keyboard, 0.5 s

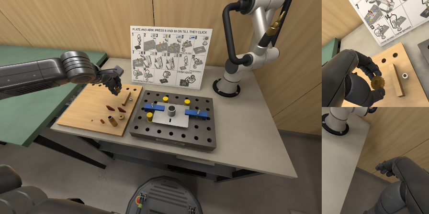R 469 252 101, 0 100 0, 37 0 93, 96, tips 15 -12 123, 21 106 124, 4 106 125, -13 107 122, -28 104 102. L -221 383 390, 0 100 1, -2 1 -100, 21, tips 15 -29 124, 23 -65 125, 6 -65 125, -10 -40 58, -21 -40 53. Base. Head 12 44. Camera 494, -3 80 60, 100 3 0

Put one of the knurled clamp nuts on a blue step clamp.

R> d1 L> d111 r23 s49 q40 x15 ring -1 -2 -2 little 0 -1 -1
